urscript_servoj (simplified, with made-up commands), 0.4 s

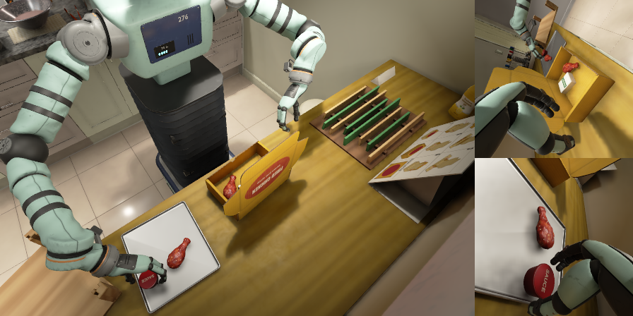R joints 39 63 -25 74 108 -62 -50, 589 -407 778, 25 -15 -96, 50 87 0, 59, tips 13 3 105, 18 75 105, 3 75 105. L joints 46 53 -26 118 94 -83 -7, 500 142 895, 34 3 -94, -16 99 -3, 40, tips 13 -13 104, 18 -65 105, 4 -65 106. Torso joints 187. Base. Camera 822 -278 1445, -47 33 -82, 60 80 -3
right: servoj([0.6723, 1.0984, -0.4361, 1.2976, 1.8920, -1.0869, -0.8758])
right: rq_move(68)
right: set_thumb([0.013, 0.003, 0.105])
right: set_index([0.018, 0.075, 0.105])
right: set_middle([0.003, 0.075, 0.105])
left: servoj([0.8100, 0.9194, -0.4495, 2.0677, 1.6329, -1.4519, -0.1226])
left: rq_move(130)
left: set_thumb([0.013, -0.013, 0.104])
left: set_index([0.018, -0.065, 0.105])
left: set_middle([0.004, -0.065, 0.106])
set_torso([0.187])
set_base([0.000, 0.000, 0.0000])

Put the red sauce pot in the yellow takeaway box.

right: servoj([0.6658, 1.0757, -0.4372, 1.2741, 1.8807, -1.0728, -0.9037])
right: rq_move(67)
left: set_thumb([0.012, -0.014, 0.104])
left: set_index([0.018, -0.066, 0.105])
left: set_middle([0.004, -0.065, 0.105])
